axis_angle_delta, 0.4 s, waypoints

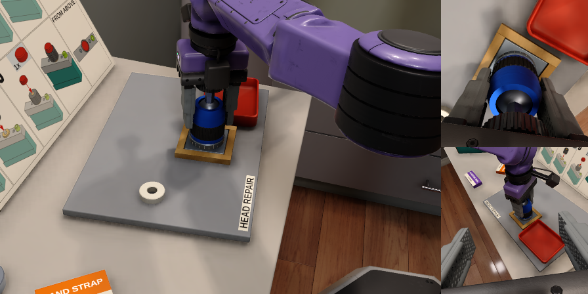R 379 -63 310, 43 76 -50, 87 -48 2, 94. L 510 132 71, 1 0 -100, -93 -37 -1, 52. Base. Camera 415 803 570, 8 -77 -64, -99 -16 6

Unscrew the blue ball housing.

right position: 0.1 0.1 0.0
left position: 0.0 0.0 -0.5; rotation: -0.01 0.04 1.00 11.2; gripper: 4.2
base: 0.0 0.0 0.0
